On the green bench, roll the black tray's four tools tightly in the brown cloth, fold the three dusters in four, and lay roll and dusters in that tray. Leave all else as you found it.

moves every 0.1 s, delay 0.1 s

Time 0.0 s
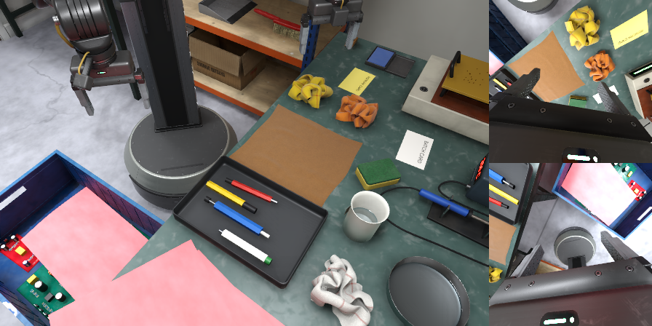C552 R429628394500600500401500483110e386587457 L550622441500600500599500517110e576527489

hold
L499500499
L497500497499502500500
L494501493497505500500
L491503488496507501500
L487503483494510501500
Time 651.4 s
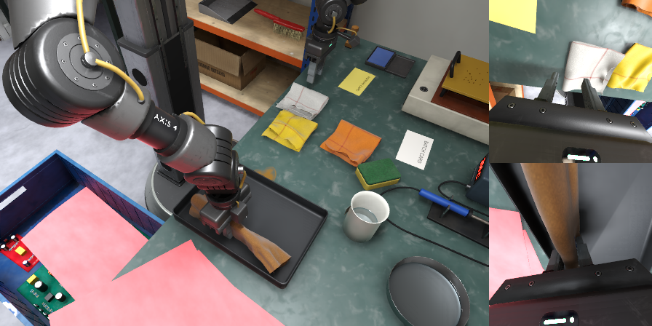C552 R491675343510599495560498580022e448557331 L553664466496600494442493419045e582567519

hold
hold
hold
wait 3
R497512497
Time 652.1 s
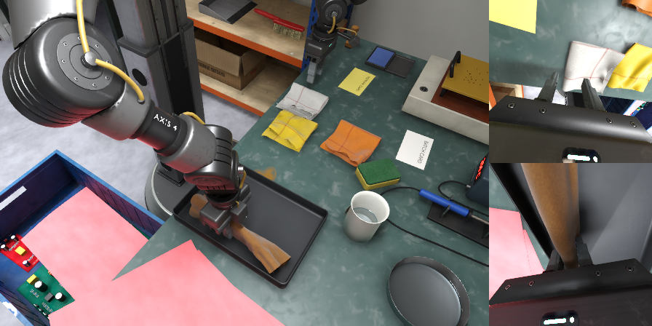C552 R491675343510599495560498580022e448557331 L553664466496600494442493419045e582567519

R497510498
R497507499
R498504499
R498501500
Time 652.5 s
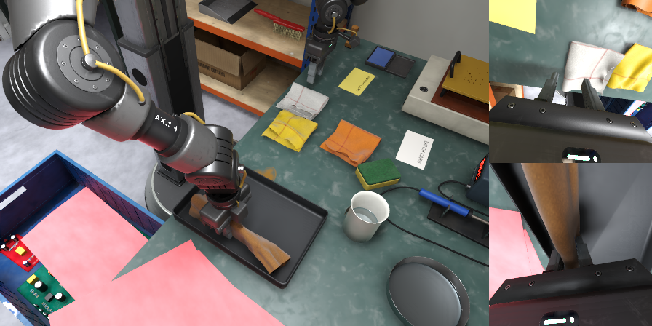C552 R491674343509599494560499580022e448557331 L553664466496600495442493419045e583567519

R499500500
R499500500
hold
hold
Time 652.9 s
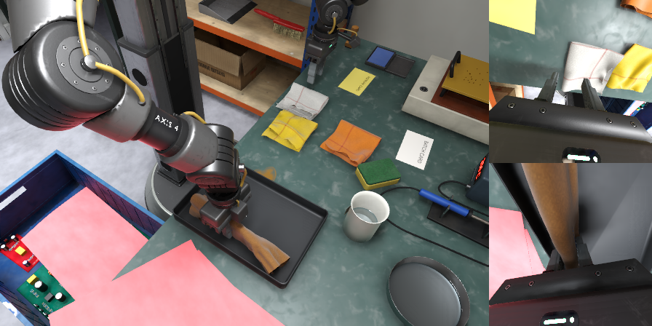C552 R491674343508599494561500580022e448557331 L553664465496600495442493419045e583567519

hold
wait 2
R500501500500500500510
hold
R499500500500500500503
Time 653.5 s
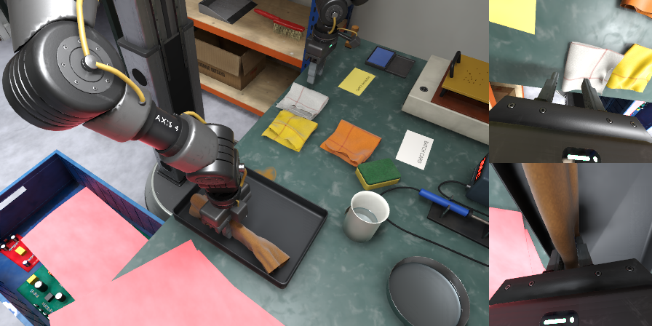C552 R491674343508599494561500580030e448557331 L553664465496600495442493419045e583566519

R499500499500500500496
R499500498
R499500498
R498500498500500500503
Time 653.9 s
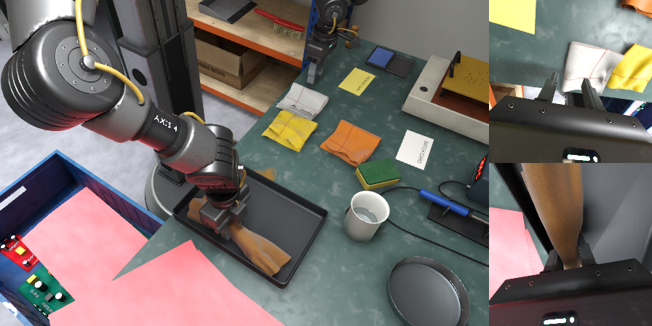C552 R490674343508599494561500580029e447556331 L553664465496600495442493419045e582566519

R498500498
R498501498500500500503
R499501498
R499500498500500501503
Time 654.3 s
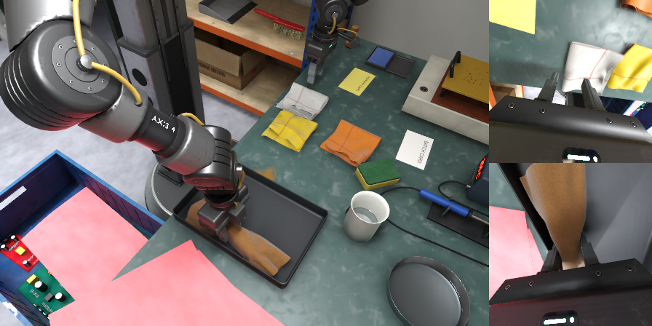C552 R490674342509599494560500580035e447556330 L553664465496600495442493419045e582567519

R499500498
hold
R499501499
hold
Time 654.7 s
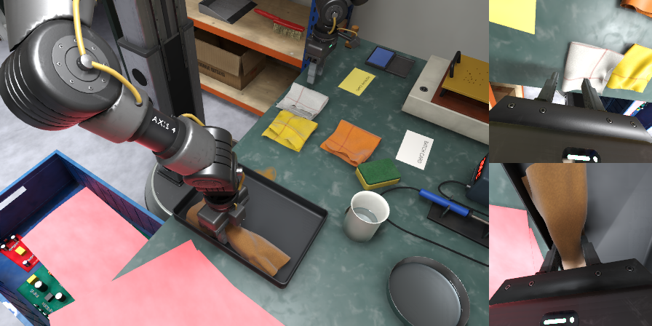C552 R490674341508600494560500580038e447556330 L553664465496600495442493419045e582567519

hold
hold
hold
hold
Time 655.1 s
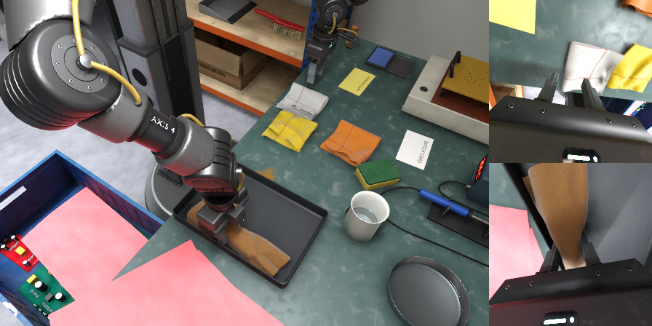C552 R489674341508600494560500580038e447556330 L553664466496600495442493419045e582567519

hold
hold
hold
hold
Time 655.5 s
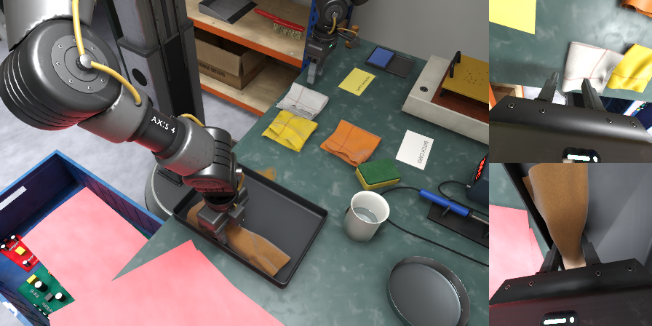C552 R489674341508600494561500580038e447556330 L553664466496600495442493419045e582567519

hold
hold
hold
R501500500
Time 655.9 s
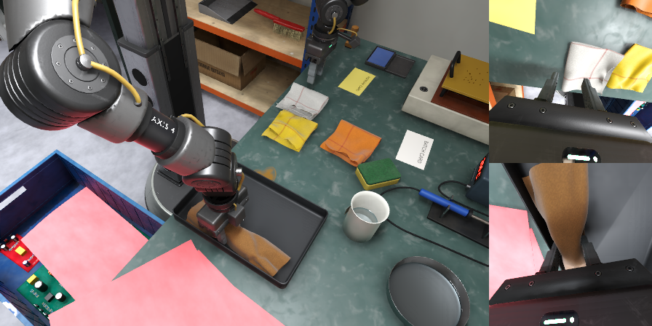C552 R489674341508600494561500580038e447556330 L553664466496600495442493419045e582567519

R501500501500500500507
R501499501
R501499501
R501497501
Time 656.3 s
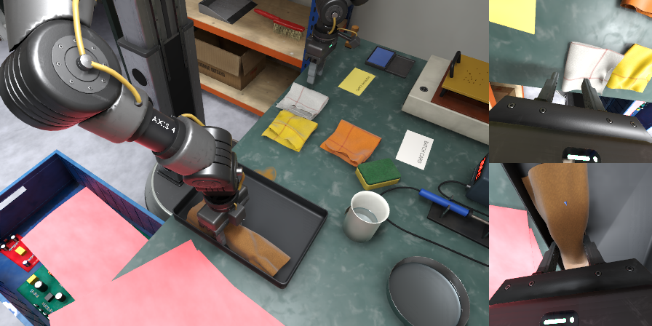C552 R490674341508600494560500580045e447556330 L553664465496600495442493419045e582567519

R500496501
R500495500
R500494500500500500503
R500492500
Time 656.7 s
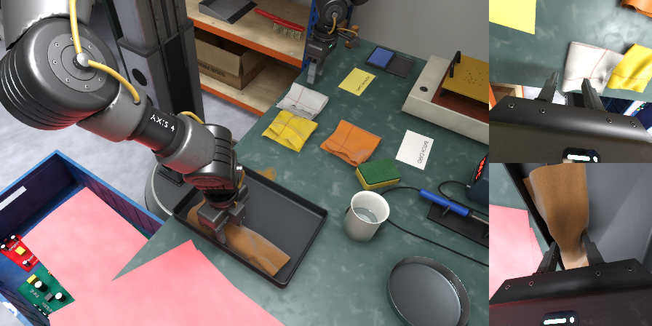C552 R490672342508600494561500580045e446555329 L553664465496600495442493419045e582567519

R500492499500500500504
R500491500
R500490500
R499489500
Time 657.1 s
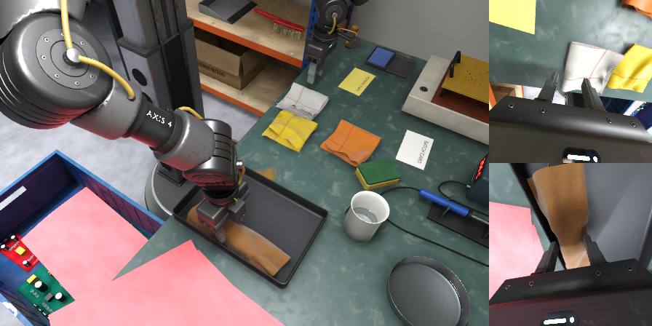C552 R490668341508600494561500580049e445552328 L553664465496600495442493419045e582567519

R499488500500500500503
R499485501
R498483500
R496481501
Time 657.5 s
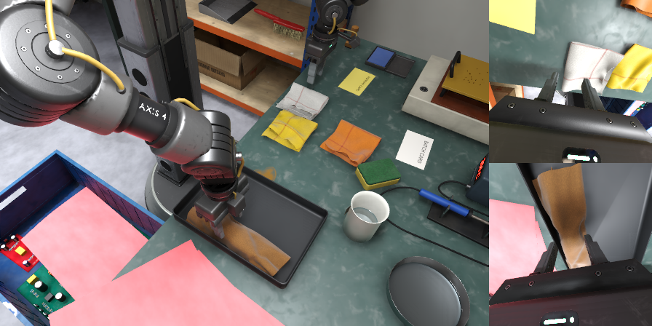C552 R489662341508599494561500580052e443549326 L553664465496600495442493419045e582567519

R494478501e493484492
R491474501
R487473501500500500497
R486473502
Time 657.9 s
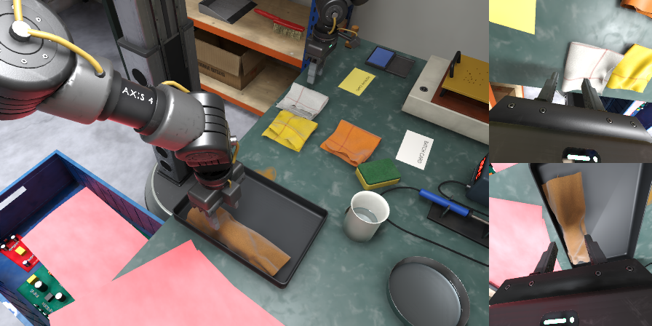C552 R486652342508599494561500580052e438541322 L553664465495600495442493419045e582566519

R486474503500500500496
R487477504
R488480504
R488482504
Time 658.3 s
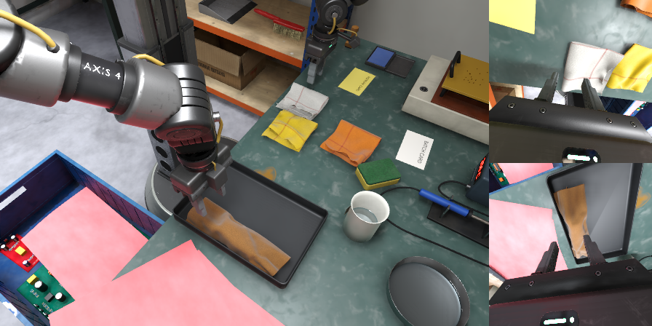C552 R480642343508599494561500580048e431535320 L553664465496600495442493419045e582566519

R488483504500500500497
R488484505
R487485506
R488486506
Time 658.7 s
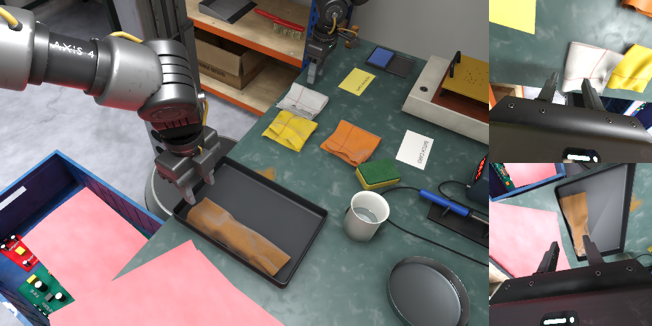C552 R475634345509599494561500579045e425531319 L553664465496600495442493419045e582566519

R489488505
R493493504
hold
hold
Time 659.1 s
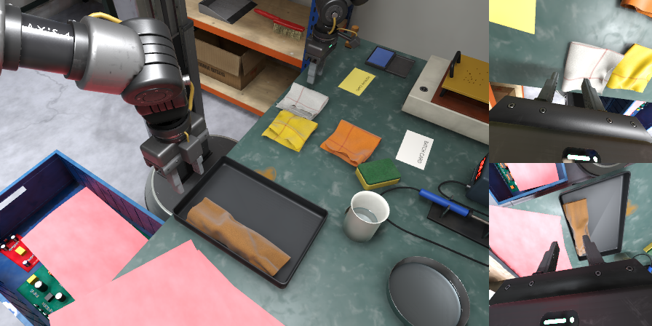C552 R471630347509599494561500580045e422530319 L553664465496600495442493419045e582566519

hold
hold
L499510500498500501497
L499520500497500502500
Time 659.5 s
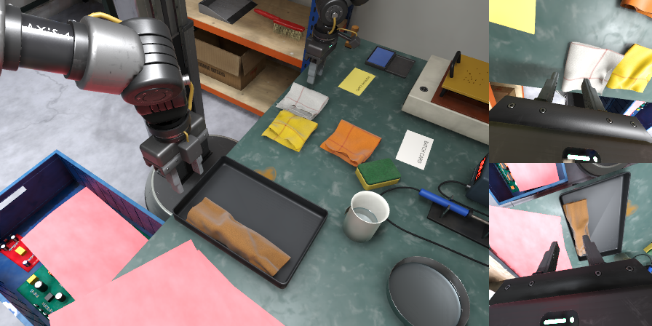C552 R471630347508599494561500580045e422530319 L553664465495600494442493419045e582567519

L499522500496500502500
L499518499496500502500
L499515500497500501500
L500513500
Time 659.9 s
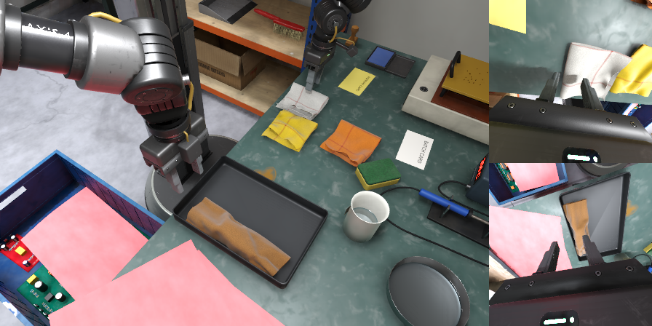C552 R471630347508599494561500580045e422530319 L552673465492599490443487419042e579570522

L500512500
L500511500
L500508501
L500506500
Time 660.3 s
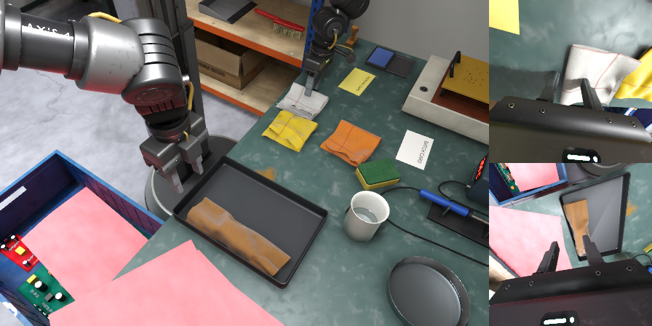C552 R471630347508599494561500579045e423530319 L552678465492599489443486419042e577572521

hold
L499502500500500500496
L499502499499500501500
L498502498498500502493
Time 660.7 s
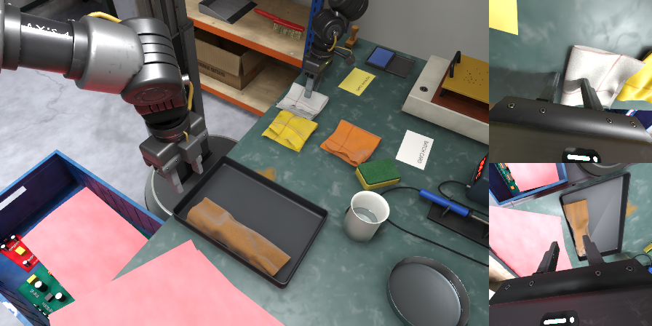C552 R471630347509599494561500579045e423530319 L553679466493599489443487419039e577573521

L497502496497500502495
L495502495497500502494
L495502494497500503500
L496502495497500503495
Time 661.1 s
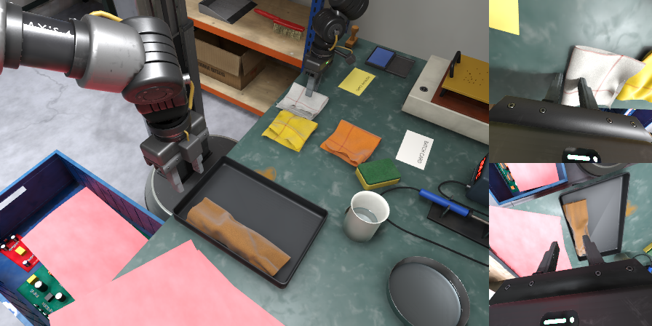C552 R471630348508599494561500580045e423530319 L552679465491599487443484419031e577572522

R500500499 L496502494496500503500
L497502497497500502494
L497502496
L497501496498500501496
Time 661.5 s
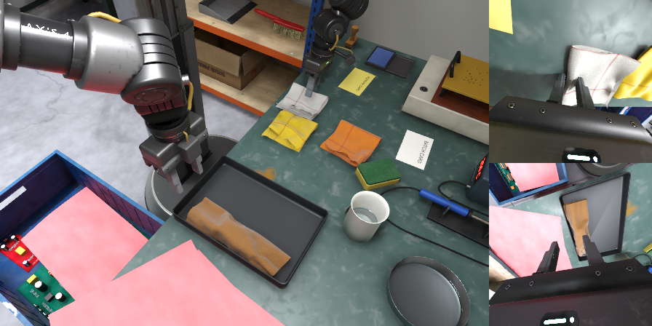C552 R471630347508599494561500580045e422530319 L551679464489598484443481420022e577573523

Le501499497
L498501497499500501495
L497500496
L498500498500500500495
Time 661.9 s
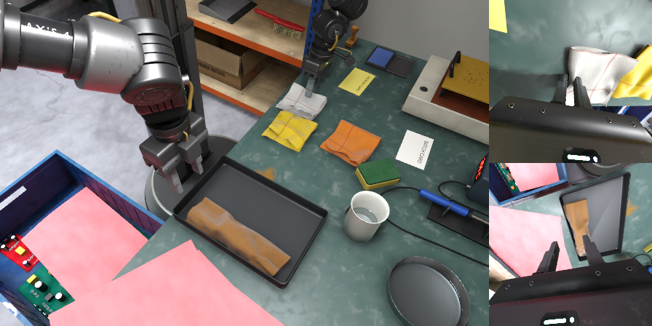C552 R471630347508599494561500579045e422529319 L551679463488598483443479420014e577572522

hold
L499500499
L499500499500500500497
L499500499500500500497
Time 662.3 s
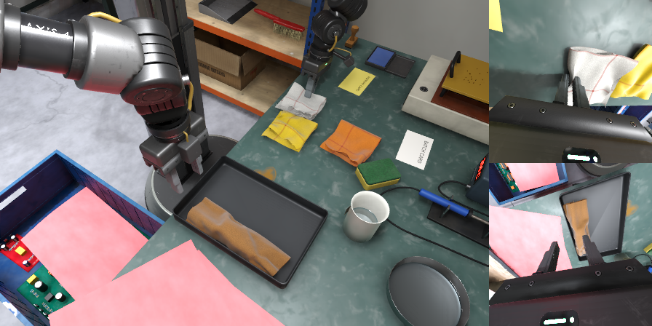C552 R471630347508599494561500579045e422529319 L550678462488598483443479420008e577572521

L498502500500500501497
L499502500
hold
hold
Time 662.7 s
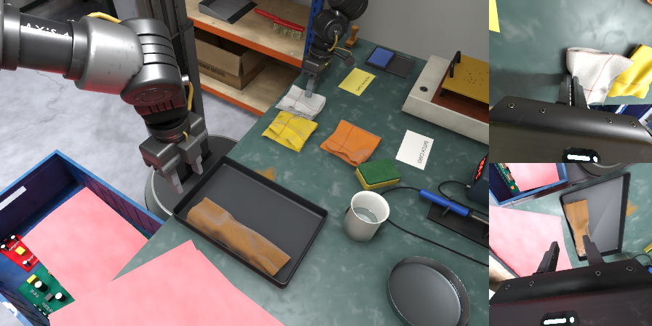C552 R471630347509599494561500579045e422529319 L550678461487598482444478420004e577572521

L500504504501500499497
hold
hold
L501501505501501500510
